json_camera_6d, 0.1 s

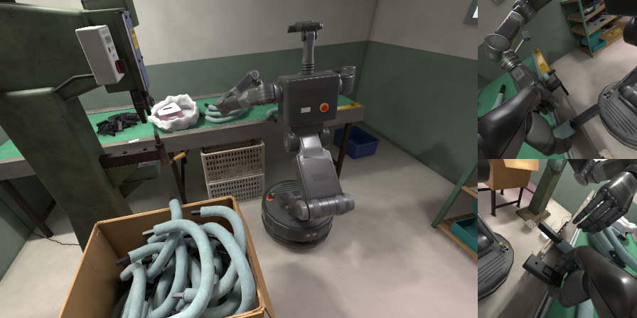R 376 -389 1710, 9 87 48, -95 22 -23, 22, tips 16 31 124, 21 68 125, 4 67 125, -12 62 122, -28 63 109. L 215 -401 1625, 9 89 45, -98 15 -10, 60, tips 15 -10 125, 21 -84 126, 4 -84 126, -12 -84 121, -27 -87 109. Base. Camera 1494, -7 -82 -57
{"right": {"position": [0.376, -0.389, 1.710], "rotation": [0.310, 0.435, -0.845, -0.947, 0.223, -0.232], "gripper": 0.022, "thumb": [0.016, 0.031, 0.124], "index": [0.021, 0.068, 0.125], "middle": [0.004, 0.067, 0.125], "ring": [-0.012, 0.062, 0.122], "little": [-0.028, 0.063, 0.109]}, "left": {"position": [0.215, -0.401, 1.625], "rotation": [0.154, 0.429, -0.890, -0.984, 0.152, -0.097], "gripper": 0.060, "thumb": [0.015, -0.010, 0.125], "index": [0.021, -0.084, 0.126], "middle": [0.004, -0.084, 0.126], "ring": [-0.012, -0.084, 0.121], "little": [-0.027, -0.087, 0.109]}, "base": [0.000, 0.000, 0.000]}

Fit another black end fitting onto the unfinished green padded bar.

{"right": {"position": [0.400, -0.390, 1.690], "rotation": [0.088, 0.304, -0.949, -0.991, 0.120, -0.054], "gripper": 0.007, "thumb": [0.018, 0.056, 0.115], "index": [0.020, 0.052, 0.120], "middle": [0.005, 0.057, 0.122], "ring": [-0.012, 0.062, 0.122], "little": [-0.028, 0.063, 0.109]}, "left": {"position": [0.216, -0.401, 1.625], "rotation": [0.154, 0.429, -0.890, -0.984, 0.151, -0.097], "gripper": 0.060, "thumb": [0.015, -0.010, 0.125], "index": [0.021, -0.084, 0.126], "middle": [0.004, -0.084, 0.126], "ring": [-0.012, -0.085, 0.121], "little": [-0.027, -0.086, 0.109]}, "base": [0.000, 0.000, 0.000]}
